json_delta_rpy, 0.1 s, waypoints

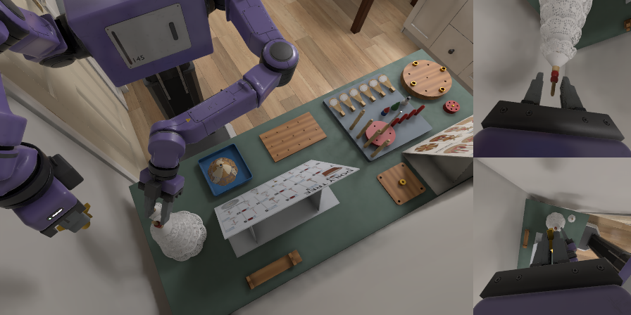R 601 -205 588, 9 -17 -98, -88 -47 0, 10. L 561 -159 311, 50 -51 -70, 71 70 0, 36. Camera 768 14 973, -38 10 -92, 39 92 -6

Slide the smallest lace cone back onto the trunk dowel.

{"right": {"position": {"x": 0.1, "y": 0.3, "z": -0.2}, "rotation": {"roll": 0.3, "pitch": -0.1, "yaw": -0.4}, "grip": 0.00}, "left": {"position": {"x": -61.7, "y": -4.9, "z": -67.5}, "rotation": {"roll": 0.0, "pitch": 0.3, "yaw": 0.5}}}
